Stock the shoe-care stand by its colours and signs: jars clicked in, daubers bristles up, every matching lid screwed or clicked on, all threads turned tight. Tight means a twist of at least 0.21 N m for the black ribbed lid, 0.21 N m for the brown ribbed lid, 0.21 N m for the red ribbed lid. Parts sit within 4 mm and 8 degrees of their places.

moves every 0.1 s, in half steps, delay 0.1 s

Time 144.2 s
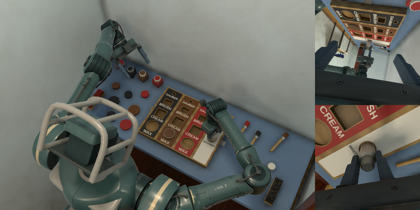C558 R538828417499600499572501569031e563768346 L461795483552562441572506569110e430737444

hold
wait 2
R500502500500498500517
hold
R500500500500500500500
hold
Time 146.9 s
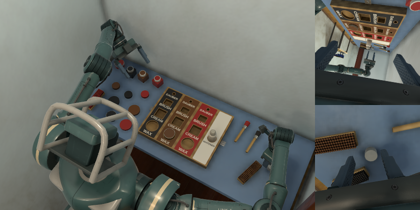C558 R595831384499600499572501569051e566768316 L461795483552562441572506569110e430737444

R513516494
R503506498
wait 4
R498500501
hold
hold
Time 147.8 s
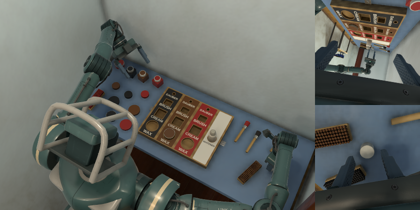C558 R597833383499600499572501569051e565768316 L461795483552562441572506569110e430737444

hold
R498518501
R498536501
R498540501
R500532500
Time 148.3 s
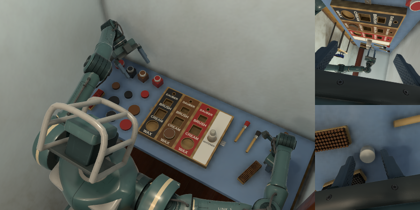C558 R596838384499600499572501569051e565769317 L461795483552562441572506569110e430737444

R500518500
hold
R500500500
R500500500500500500467
hold
hold
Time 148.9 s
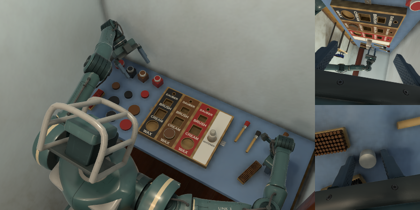C558 R596842384499600499572501569046e565771318 L461795483552562441572506569110e430737444

hold
hold
hold
hold
hold
R497478502500502500500
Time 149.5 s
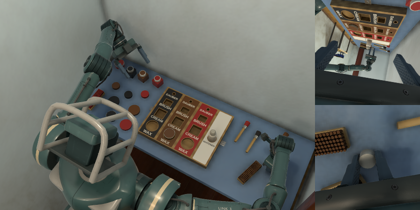C558 R596842384499600499572501569029e565771318 L461795483552562441572506569110e430737444

R488456507500506500500
R463444520500514500500
R441444534500522500500
R427450542500528500500
R420460546500532500500
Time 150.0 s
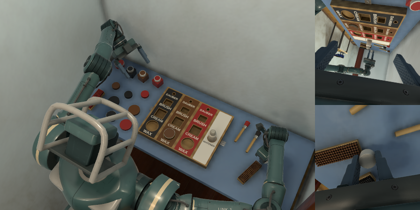C558 R584828390500600500582500557029e566767318 L461795483552562441572506569110e430737444

R415468549500532500500
R415470549500532500500
R414470547499534503500e501486544
R414470547499534503500e497486549
R414472547500532500500e495486554
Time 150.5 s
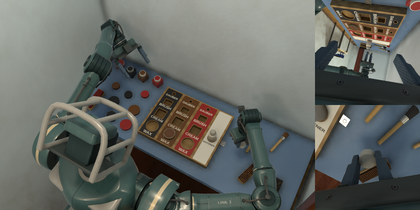C558 R561819404500600499596501529029e566764329 L461795483552562441572506569110e430737444

R415474549500532500500
R417478548501534502500
R419486544501532502500
R439500535500524500500
R464512522500514500500
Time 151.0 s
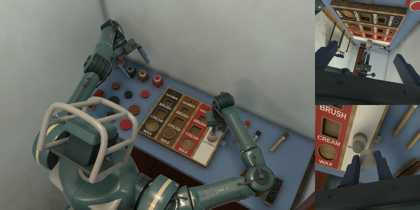C558 R540815416500600499600500501029e563763345 L461795483552562441572506569110e430737444

R485512509
R497504502501502502500
hold
hold
hold
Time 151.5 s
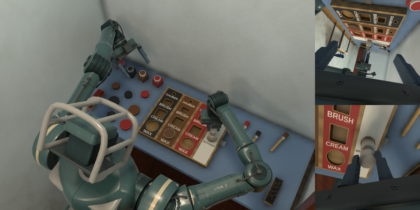C558 R538816417499600499600501498029e563763346 L461795483552562441572506569110e430737444

hold
hold
R502502499
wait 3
R498504501
R498508501
R498510501499500498500
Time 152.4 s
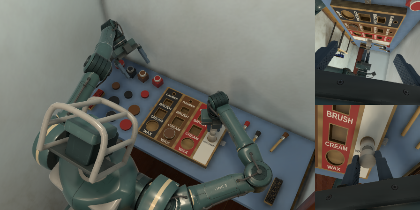C558 R538817417499600499600501498029e563764346 L461795483552562441572506569110e430737444

R500512500
R500518500
R500522500
R500518500
R500514500
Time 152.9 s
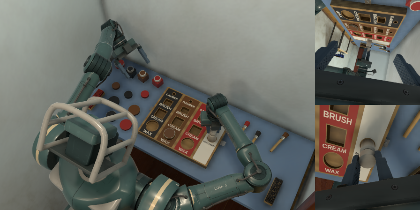C558 R538822417500600499600500498029e563766347 L461795483552562441572506569110e430737444

hold
R500502500
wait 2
R500502500500500500510
R500502500500500500509
hold
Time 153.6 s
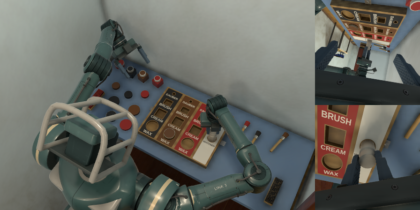C558 R538823417500600499600500498035e563766347 L461795483552562441572506569110e430737444

hold
R500490500
R500474500
R500470500
R499484498
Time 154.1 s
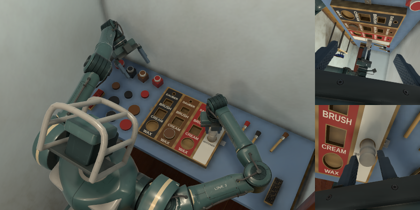C558 R538819417500600499600500498038e563764346 L461795483552562441572506569110e430737444

R500496500
hold
R500498500500500500475
hold
R500500500
hold
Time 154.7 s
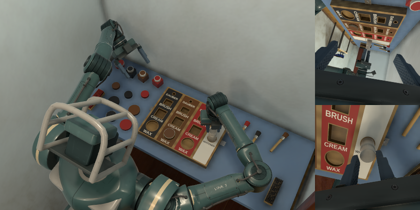C558 R537818417500600499600500498024e563764346 L461795483552562441572506569110e430737444

hold
hold
hold
R500506500
R500510500
hold
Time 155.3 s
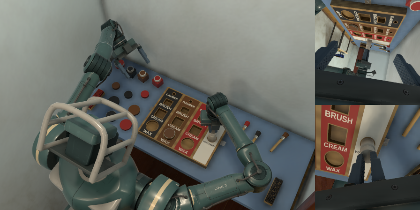C558 R538819417500600499600500498013e563764346 L461795483552562441572506569110e430737444

R500506500
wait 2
R500514500
R500524500
R500532500
R500540500
R502542499
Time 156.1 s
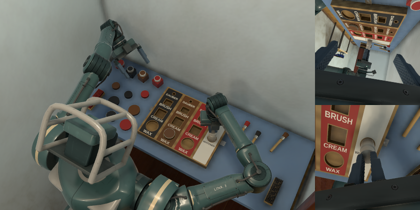C558 R537819417501600500600499498013e563765346 L460795482552562441572505569110e430737444

R501538497
R500528500
R500516500
R500510500
R500506500
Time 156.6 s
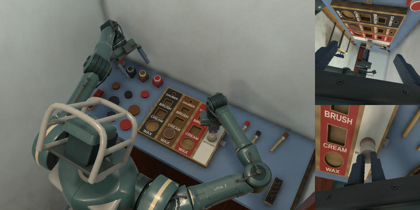C558 R538819417500600499600500498013e563765347 L461795483552562441572506569110e430737444

R500504500
hold
hold
R508490498500504500500
R520480497498508501518
R545486494495518503500e503488489
